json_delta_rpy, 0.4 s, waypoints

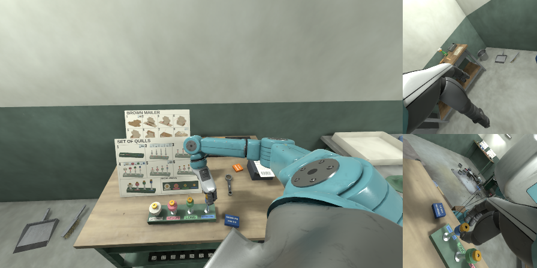R 308 -327 977, 0 0 -100, -91 41 0, 24, tips 15 27 124, 24 67 125, 7 66 126. L 330 461 1231, 1 0 -100, -87 -50 -1, 96, tips 15 12 123, 21 -106 124, 4 -106 125. Base. Head -46 36. Camera 87 -62 1541, 56 -58 -59, -72 -70 0

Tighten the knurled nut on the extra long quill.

{"right": {"position": {"x": -0.2, "y": -0.3, "z": -0.5}, "rotation": {"roll": 0.0, "pitch": 0.0, "yaw": -1.0}, "grip": 0.19, "thumb": {"thumb_x": 0.0, "thumb_y": 4.0, "thumb_z": 0.0}, "index": {"index_x": 0.0, "index_y": -4.0, "index_z": 0.0}, "middle": {"middle_x": 0.0, "middle_y": -5.0, "middle_z": 0.0}}, "left": {"position": {"x": 0.6, "y": -0.9, "z": 0.1}}, "base": {"forward": -0.1, "left": -0.1, "turn_left": 0.0}, "head": {"pan": 0.1, "tilt": 0.0}}
